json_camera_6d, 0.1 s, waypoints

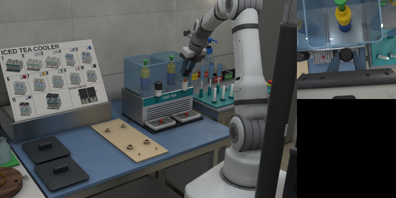R 173 -129 1637, -25 74 62, 82 -18 54, 33. Camera 691, 2 -94 -35
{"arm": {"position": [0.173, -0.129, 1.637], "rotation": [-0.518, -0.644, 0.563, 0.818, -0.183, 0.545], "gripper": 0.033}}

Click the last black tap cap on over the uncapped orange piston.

{"arm": {"position": [0.172, -0.126, 1.639], "rotation": [-0.515, -0.647, 0.562, 0.821, -0.184, 0.540], "gripper": 0.000}}
